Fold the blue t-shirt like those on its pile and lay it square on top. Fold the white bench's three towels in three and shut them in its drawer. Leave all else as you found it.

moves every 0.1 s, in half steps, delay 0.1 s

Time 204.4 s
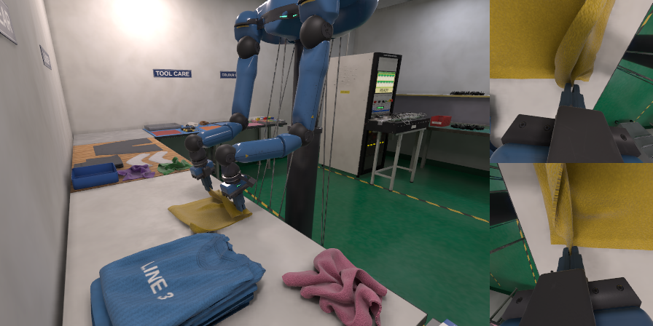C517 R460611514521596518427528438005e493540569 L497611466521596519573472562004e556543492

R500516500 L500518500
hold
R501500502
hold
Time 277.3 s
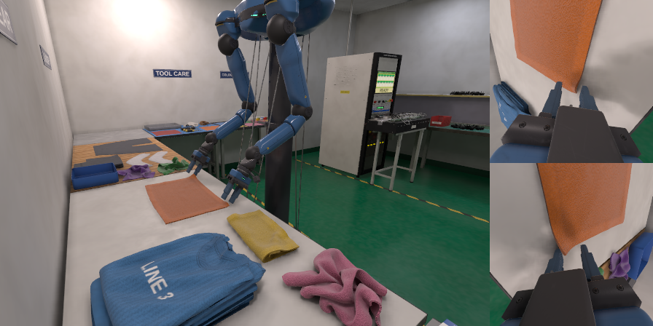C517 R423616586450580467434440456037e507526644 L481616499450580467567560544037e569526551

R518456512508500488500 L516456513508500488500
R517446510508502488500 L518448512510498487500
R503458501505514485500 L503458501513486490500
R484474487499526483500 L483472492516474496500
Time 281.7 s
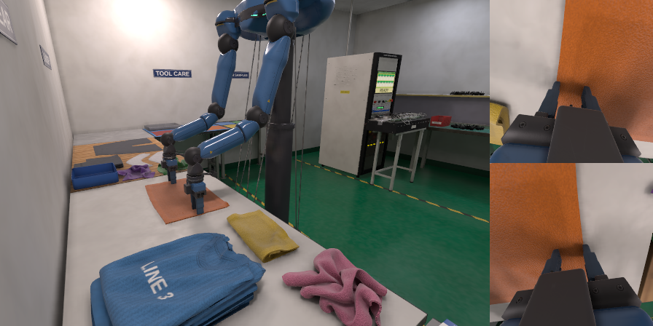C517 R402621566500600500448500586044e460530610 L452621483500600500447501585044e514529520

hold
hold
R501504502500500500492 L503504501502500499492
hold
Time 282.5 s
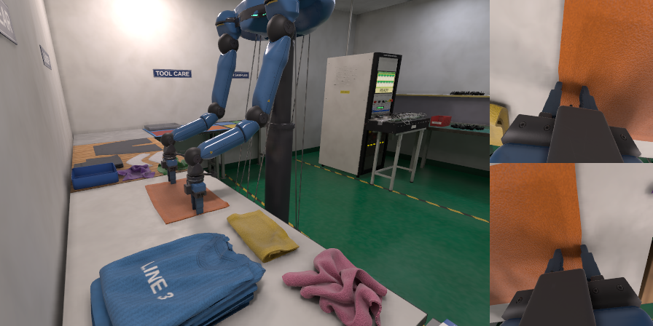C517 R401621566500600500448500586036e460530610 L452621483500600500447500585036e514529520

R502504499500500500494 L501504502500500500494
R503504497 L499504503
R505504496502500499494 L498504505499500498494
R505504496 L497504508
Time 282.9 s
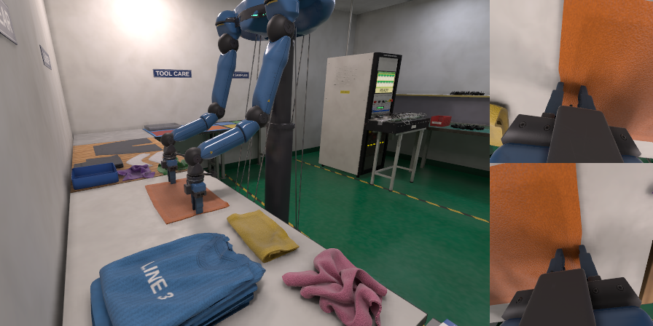C517 R402621565500600499448500586030e460530610 L451621483500600500447500585031e514529520

R505506496500500500493 L497504508500500500493
R505504496 L496504506
R505504496500500500494 L496504506500500500494
R506506493 L497504508
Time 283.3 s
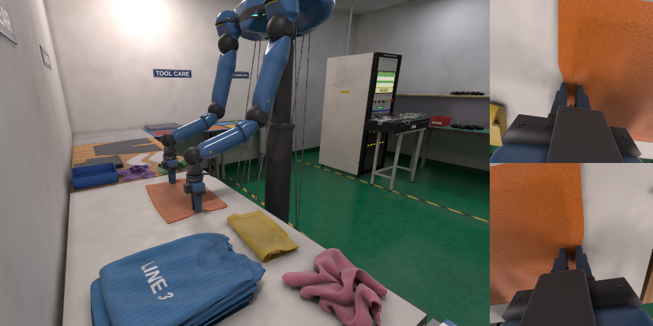C517 R402621564499600500448500586018e460530609 L451621485500600500447500585019e514529520

R506506493499500498493 L497504508502500499494
R507504495499500498493 L497504508502500499494
R507504495 L497506508
R508506492 L495506509500500500495
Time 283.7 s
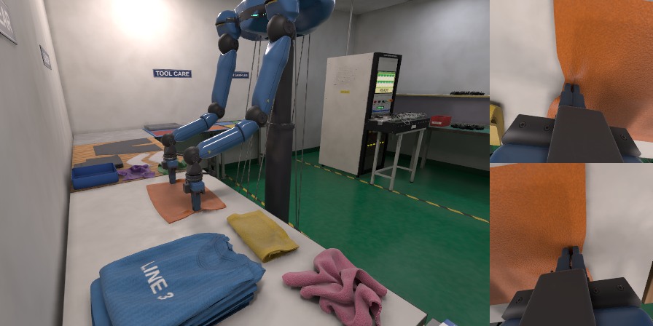C517 R403621563500600500448500586008e460530609 L450621486500600500447500585005e513529521

R506504493 L497504508
R503504497
hold
hold
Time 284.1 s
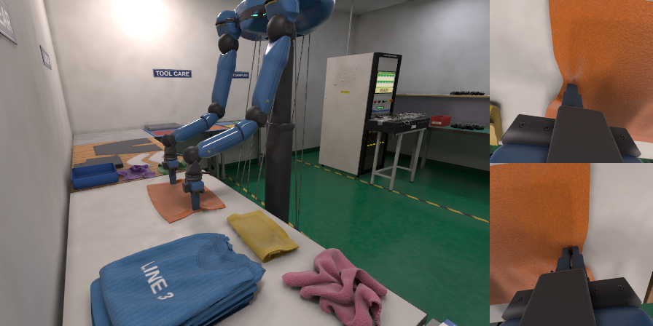C517 R404621562500600500448500586008e460530608 L449621487500600499447500585000e513529521

hold
Re503506501 L501504502e503506501
Re504516505 Le505516502
Re507524506 Le509524505
Re509528507 Le510528504
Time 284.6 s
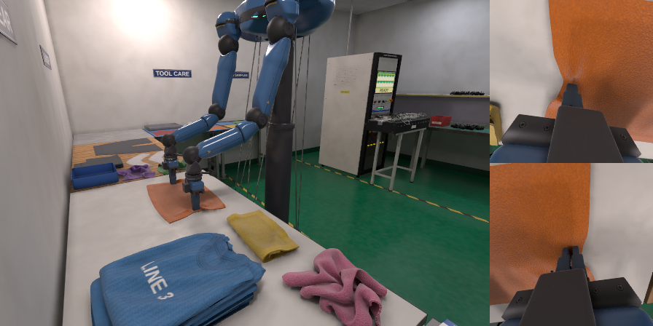C517 R404621562500600500448500586008e460531609 L449621487500600499447500585000e514530521

R502502499e510532509 Le511534506
Re510538509 L501502502e511538506
Re510542509 Le511542506
Re509542507 Le510544504
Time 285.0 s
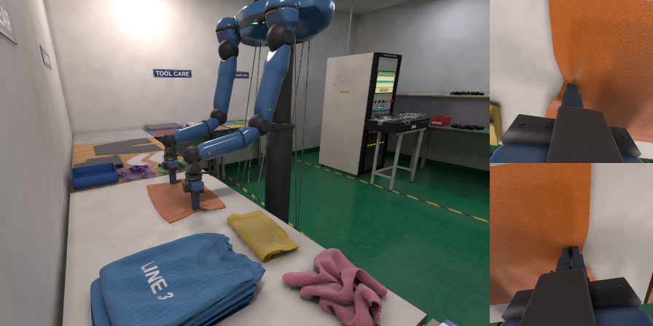C517 R404621561500600500448500586008e463538610 L449621487500600499447500585000e516538523

Re507542506 Le509542505
Re507542506 L501504502e508542503
Re506542504 Le506542504
R501504502e504540505 Le505540502
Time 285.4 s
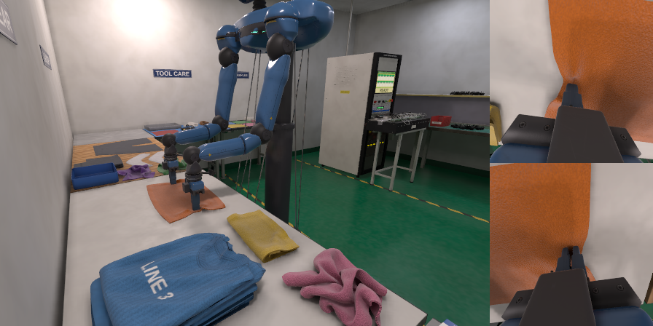C517 R404621561500600500448500586008e464548612 L449621487500600499447500585000e519547524

Re503536503 Le503536503
Re503530501 Le503530501
Re501524502 Le503524501
Re501520502 L501506502e500520500
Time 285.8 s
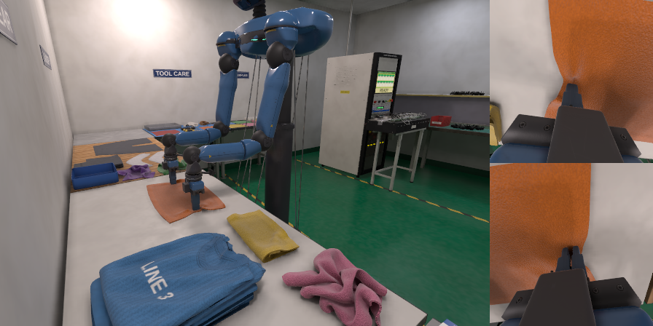C517 R404621561500600500448500586008e465556613 L449621487500600499447500585000e520555524

R501506502 Le500514500
hold
hold
hold
R502484499503500501500 L502494499502500499510
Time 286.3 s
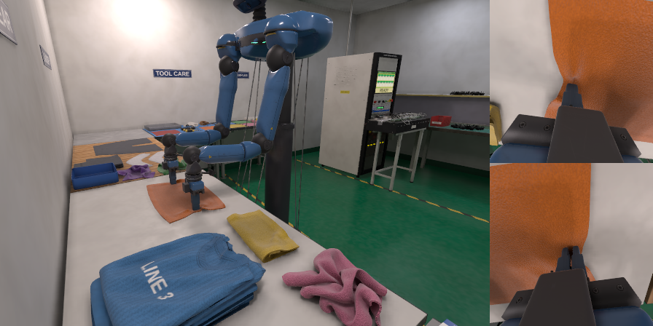C517 R404621561500600499448500586008e465559613 L449621487500600499447500585000e520558524

R503464497505500502500 L504484498
R506456493505500502500 L504480494
R509456490505500502500 L506478493502500499519
R510460487506502504500 L509474490503500503500
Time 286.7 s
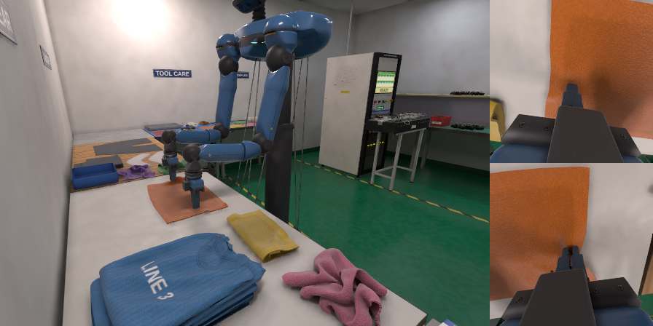C517 R405615561498600502448497585008e465559612 L449618487500600500447500585000e520558524

R509462485506500504500 L511474485507500506518
R512464482507500501500 L515476479509500507500
R515464474508500503500 L517474473509500507509
R519466468506500504500 L521476472509500505500
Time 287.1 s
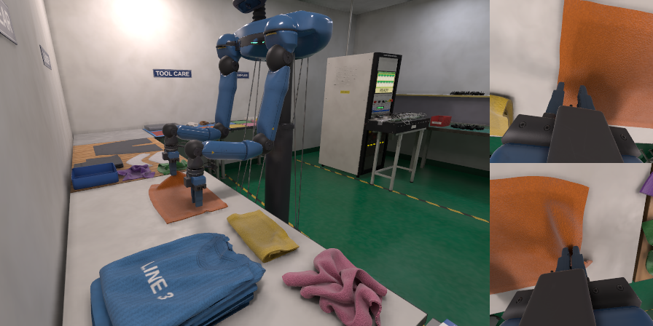C517 R407606557496600507449492585008e465558610 L452613483497600505447494585029e521558523

R524468464506500504500 L520476470509500505509
R523474462506500504500 L519478472509500505500
R524484459506500504500 L516482476509500505510
R526494459506500504500 L512488482509500505500
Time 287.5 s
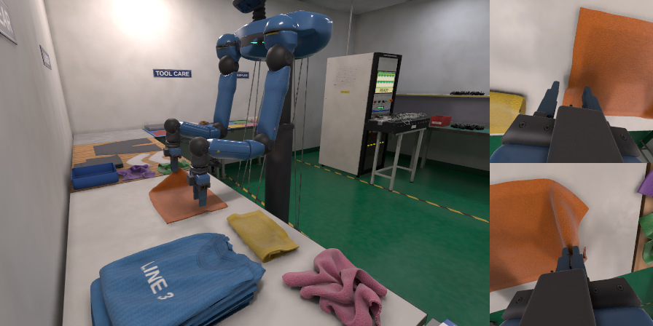C517 R411599549492599512449486585008e463557604 L456607477492599512447486584047e522558520

R527498456506500504500 L508492488509500505500
R527502456506500504500
R529504455505500502500 L502498499501500502500
R529506455505500502500
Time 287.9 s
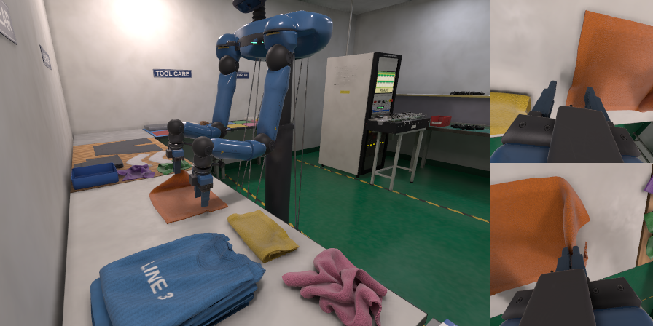C517 R417598539489598517450480584008e463555597 L458605474489598518448479583057e522558518

R528508458506500504500
R526518459504500505500
R523528458504500505500
R519536464505500502500
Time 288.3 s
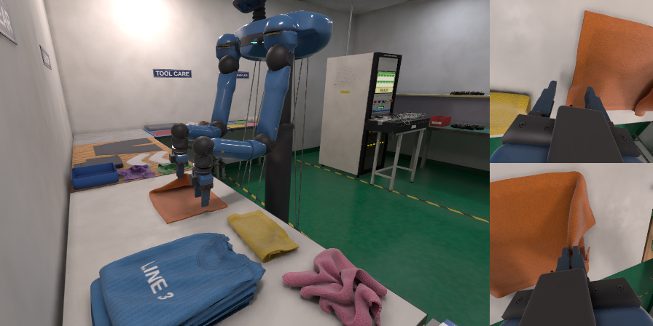C517 R423601530486597521451475583008e463553590 L458605474489598518448479583057e522558519

R517540469505500502500
R514536477503500503500
R511530485502498504500
R508528488502500504500
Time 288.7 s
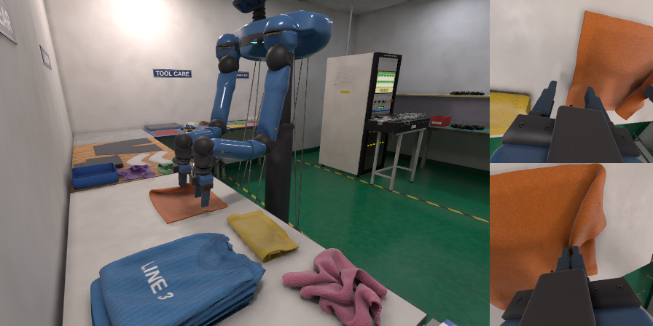C517 R427609522484595526451470582008e463549582 L458605474489598518448479583057e522558519

R507526491503500503500
R505524491
R502520495503500501500
R502512499503500501500
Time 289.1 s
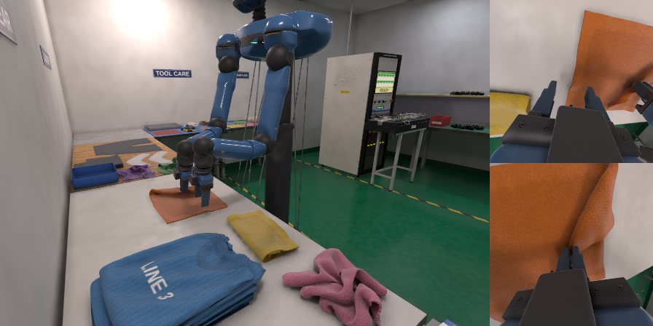C517 R429615520482594528452467581008e464547579 L458605474489598518448479583057e522558519

hold
hold
hold
hold
R501496497497500497505
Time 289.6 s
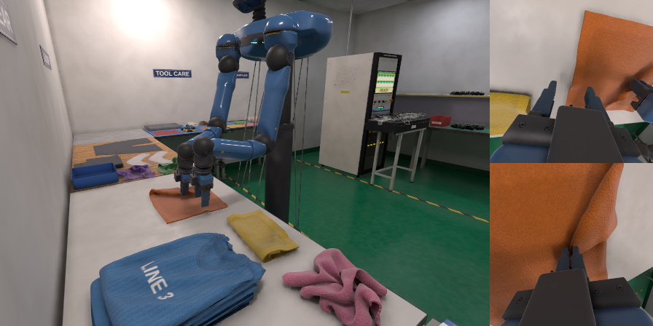C517 R429617520481594529452466581008e463547578 L458605474489598518448479583057e522558519

R503492492494500496512
R507490491493500494500
R511488489491500495515
R513488484491500495500
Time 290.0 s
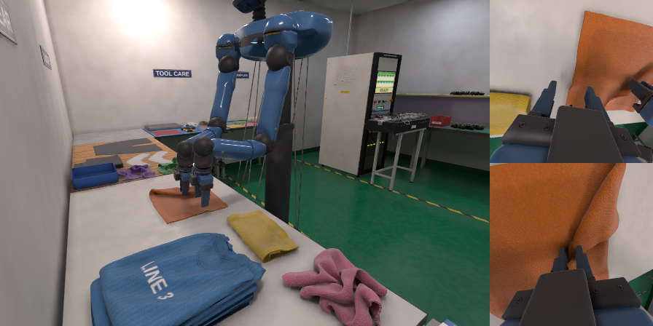C517 R430615518484595525451470582020e463547579 L458605474489598518448479583057e522558519

R515488479491500493512
R513486479488500492500
R511482485488498492500
R503468492486488488500
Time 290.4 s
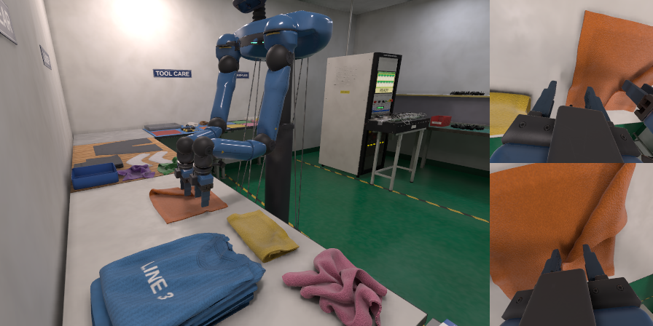C517 R433613514489598518450479584044e464548579 L458605474489598518448479583057e522558519

R496456502483478485500
R493456509483472485500
R490462513486470487500
R487478516492468491500
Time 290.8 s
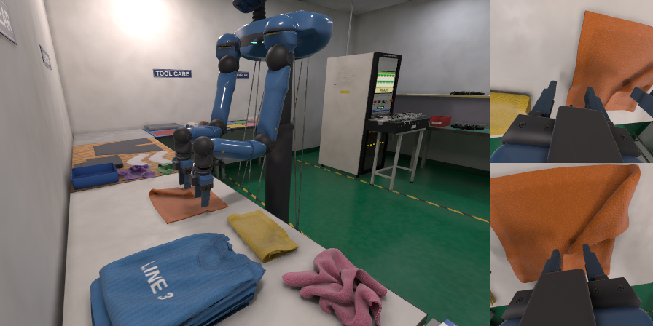C517 R432604514497600505437494577044e463551585 L458605474489598518448479583057e522558519

R484494518497466497500
R478500525500466500500
R473500533501464502500
R468500542500464500500
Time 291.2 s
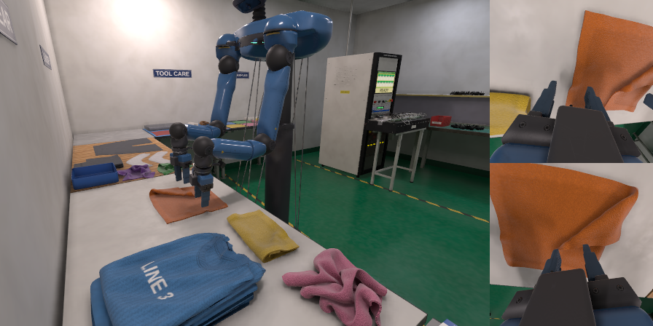C517 R428601518500600500419500558044e462553590 L458605474489598518448479583057e522558519

R463500546500464500500
R459500552501464502500
R457500557503464501500
R452500562502466499500
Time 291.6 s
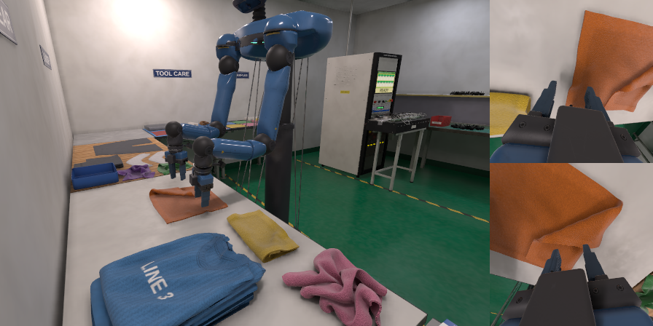C517 R420601529500600500406500533044e461555596 L458605474489598518448479583057e522558519

R452500562500468500500
R470500537500480500500
R490500513
R500498500501498502500
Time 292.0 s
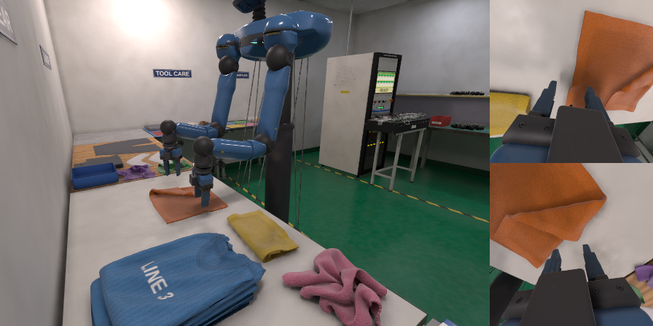C517 R411602540501600500401500512044e460556602 L458605474489598518448479583057e522558519

hold
hold
R503498497498514494500
R504498494493528490500
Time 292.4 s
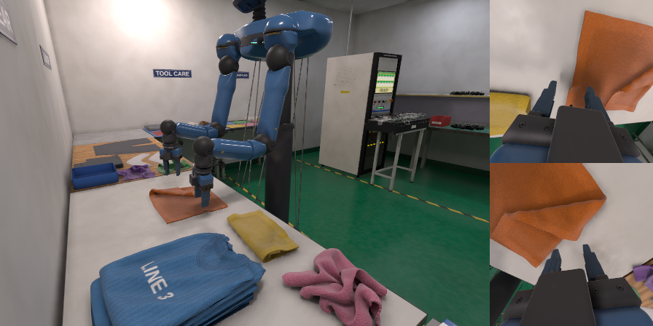C517 R411601540500600501401500511044e461556602 L458605474489598518448479583057e522558519

R503500492493532488500
R503504492493532488503
R503506492493532490500
R504508494493532490500
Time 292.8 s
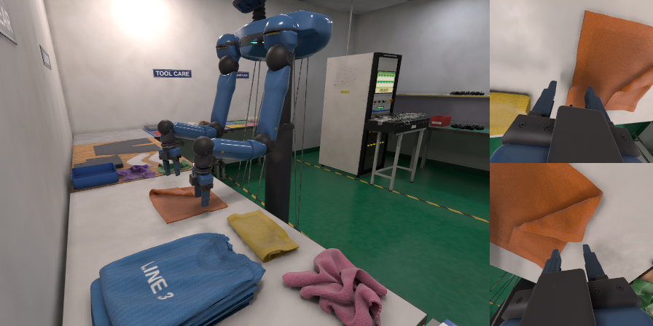C517 R412602539508600495406509533044e459556602 L458605474489598518448479583057e522558519

R502508495493532488500
R500510496493532488500
R499510494493532490500
R499512494493530490500
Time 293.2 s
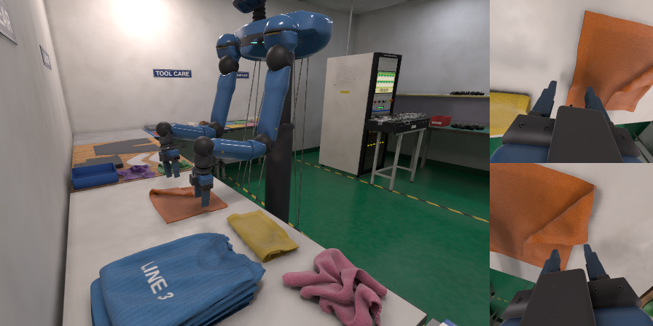C517 R413604537514598487418519555047e459556603 L458605474489598518448479583057e522558519

R499512494493530488500
R500512496493532488503
R498512496493532490500
R496514495493532490500
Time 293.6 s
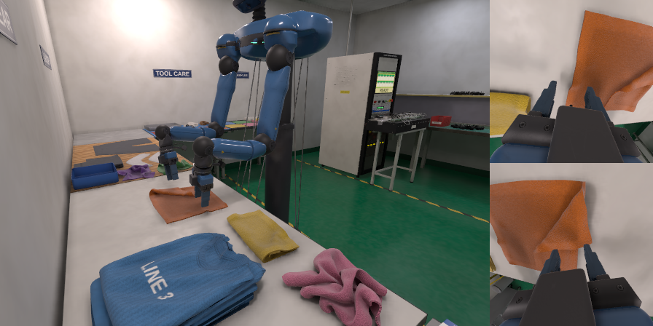C517 R412606536518596478436529571047e459556605 L458605474489598518448479583057e522558519

R496518495489530489500
R493522494486530493500
R491524493486532493500
R491524495486530493500
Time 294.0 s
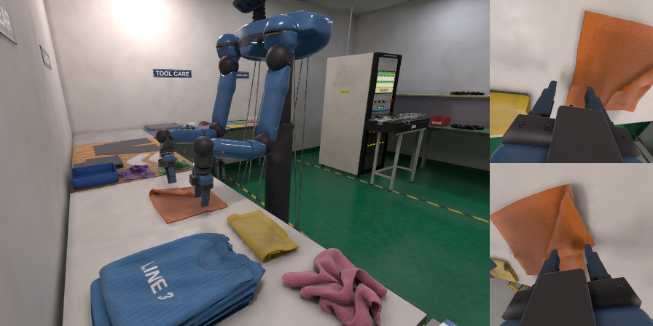C517 R411611535518592466457539582050e460557608 L458605474489598518448479583057e522558519

R497524497492520497500
R499520498496510500500
R500516500
R499514503497502499500
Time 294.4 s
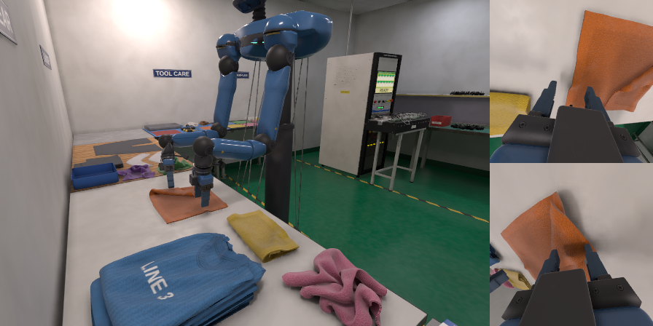C517 R410616534515589457472546584050e462558610 L458605474489598518448479583057e522558519

R497508503
R495502509500502500500
R492504517
R490504522
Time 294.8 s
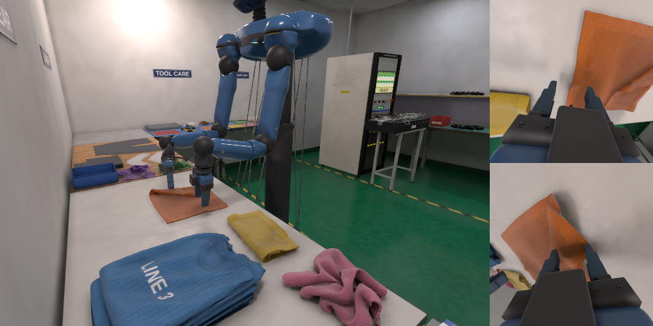C517 R409617535515588455474547584050e462558611 L458605474488598518448479583057e522558519

R486502528
R484502533
R481504536
R481504536
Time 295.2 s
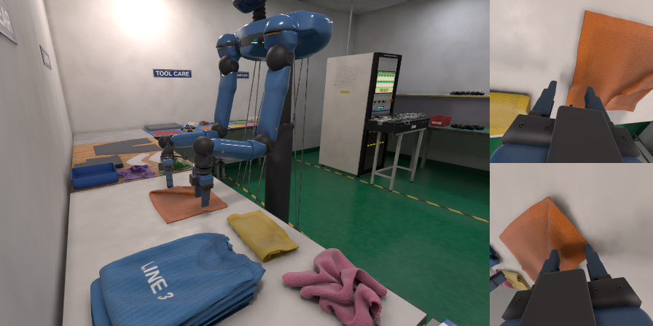C517 R406617540515588455474547584050e463558613 L458605474489598518448479583057e522558519

R489502524
hold
R499504503
hold
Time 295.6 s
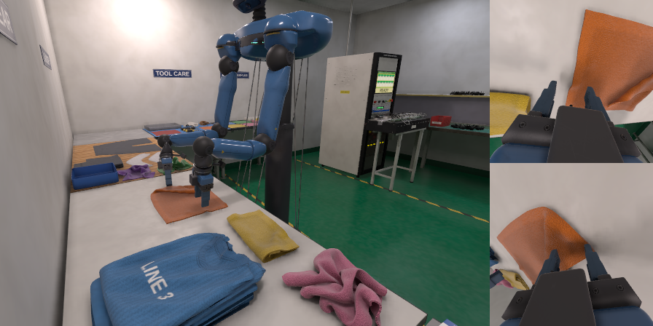C517 R404617545515588455474547584050e463559614 L458605474489598518448479583057e522558519

R501504502503500501500
R500506500512500503500
R500508500523500508497
R502510499527498508500
R502510499527498508500
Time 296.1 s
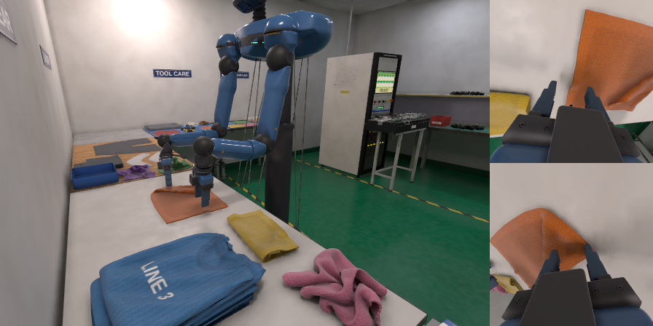C517 R404618545512592463473539588050e462558612 L458605474489598518448479583057e522558519

R500510500528500510500
R500510500528500510493
R499510503525500509500
R500508504520500507490
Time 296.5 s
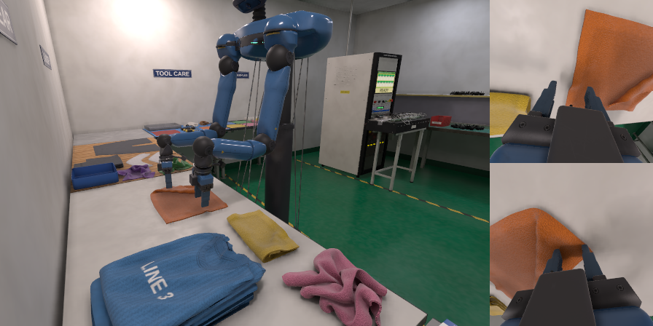C517 R404620545505599484470517594040e460557608 L458605474489598518448479583057e522558519

R499506503515500505500
R500504500510500502500
R502504499505500502500
hold
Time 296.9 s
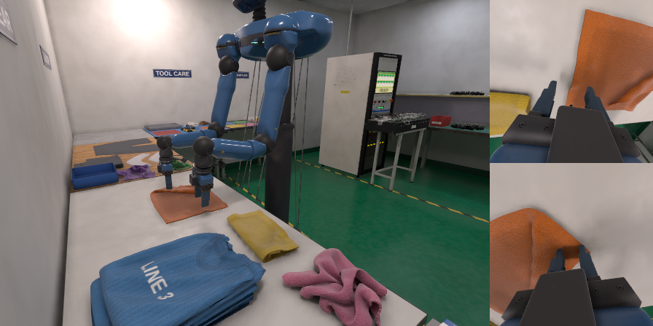C517 R404621546502600496470504595030e459556604 L458605474489598518448479583057e522558519

hold
R500504500499500498490
R500504500499500498490
R502504499500500500490
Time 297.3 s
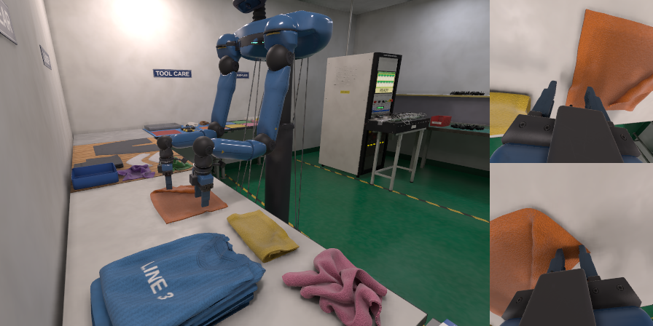C517 R404621546501600497470504595030e459556604 L458605474489598518448479583057e522558519

hold
hold
hold
R500504500502500499492
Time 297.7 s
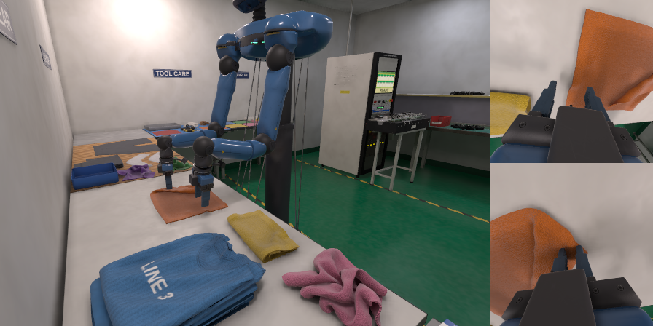C517 R404621545501600497470503595020e459556604 L458605474489598518448479583057e522558519

hold
hold
hold
R501504502499500498494
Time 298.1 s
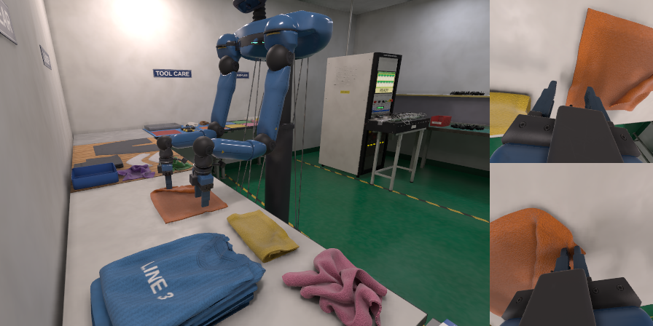C517 R404621545501600497470503595012e459556604 L458605474489598518448479583057e522558519

R501504502499500498494
R501504502500500500500
hold
hold
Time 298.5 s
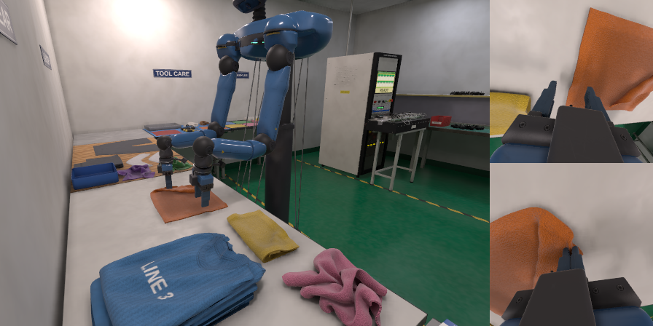C517 R404621545501600497470503595005e459556604 L458605474489598518448479583057e522558519

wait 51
R500484500502502499500
R501466497503504501500
R501458491503506501500
R502458488503506501500
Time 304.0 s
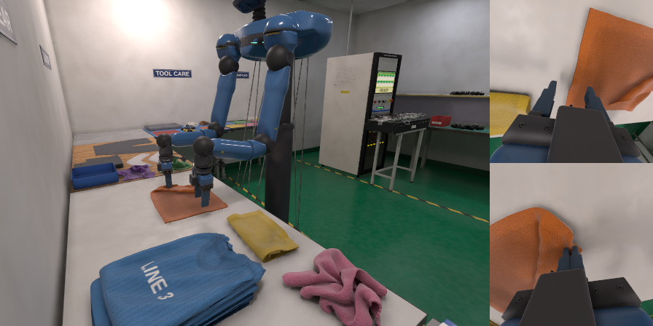C517 R404617545501600498472502596005e459556604 L458605474489598518448479583057e522558519

R500460485503506501500
R501464482503508501500
R501464478502508499500
R504464472502510499500
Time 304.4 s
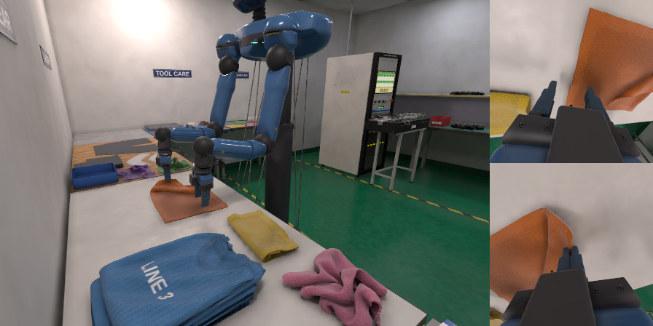C517 R404609542500600500477500597005e458555601 L458605474489598518448479583057e522558519

R506466463500512500500
R505468456500512500500
R506474454500512500500
R508482451500512500500
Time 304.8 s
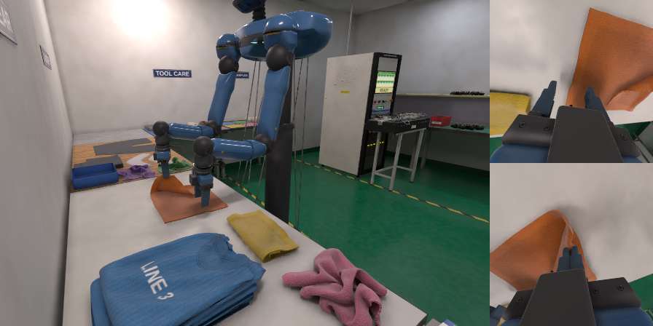C517 R405601534500600500485500599005e455553595 L458605474489598518448479583057e522558519

R509494449499514498500
R508504447499516498500
R509512444500514500500
R509514444498514501500
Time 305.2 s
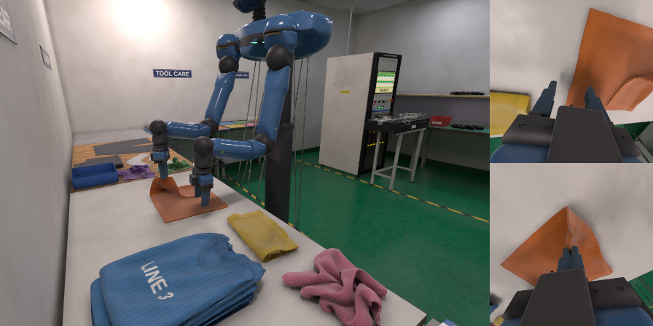C517 R406600522501600500496500600005e452549587 L458605474489598518448479583057e522558519

R509516449498516501500
R509520455500516500500
R510524463500512500500
R509526470498510501500
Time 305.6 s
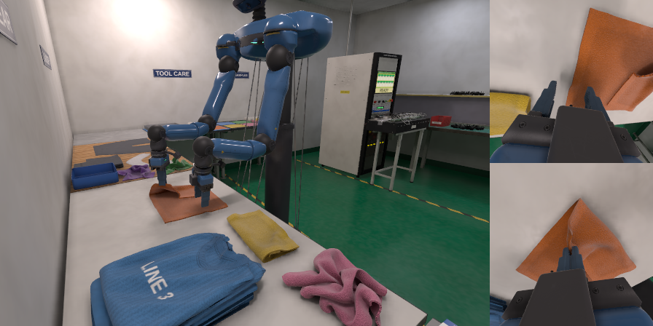C517 R408604511501600501507499600005e450543578 L458605474489598518448479583057e522558519

R509530475498510501500
R508534477500510500500
R506540484500510500500
R505540487498510501500
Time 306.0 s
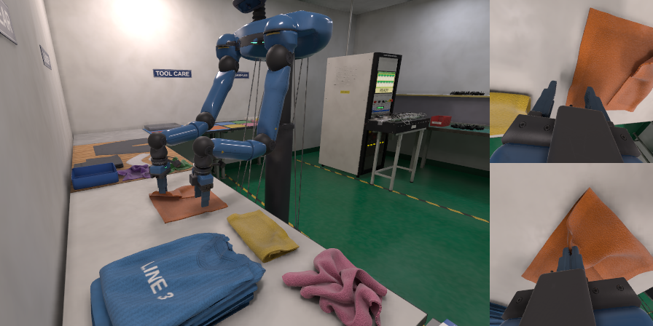C517 R410611505501600501515499599005e449539573 L458605474489598518448479583057e522558519

R504524494
R501506497500502500500
hold
hold
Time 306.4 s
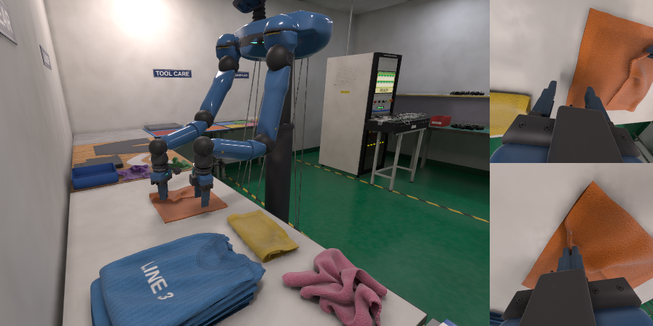C517 R411616503501600500520500598005e448537570 L458605474489598518448479583057e522558519

R500504500 L495500539502500499489
R499508498 L488500579503498501478
R499508498 L487502592503498503500
R500508500 L488502590503498503468
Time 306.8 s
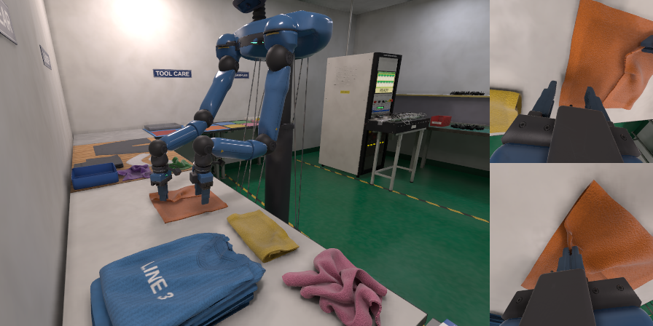C517 R411618503501600500520499598005e448536569 L457605482488598519448478582057e524559523

R500508500 L488502583
R499508498 L487502577504498500477
L486504573505498502500
R500504500 L485508572
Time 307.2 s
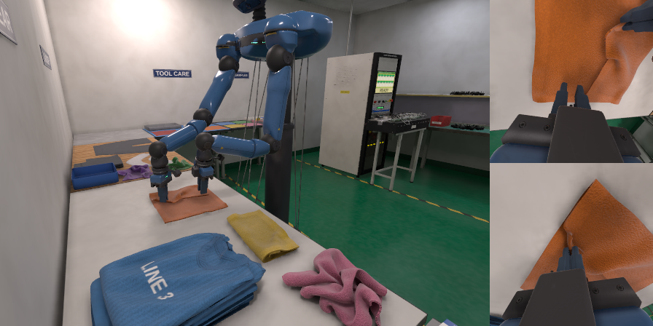C517 R411619502501600500520500598005e447535568 L454606501487597520447476581014e530560529

L483516572503500501500
L483526572
L485534561
L487540547
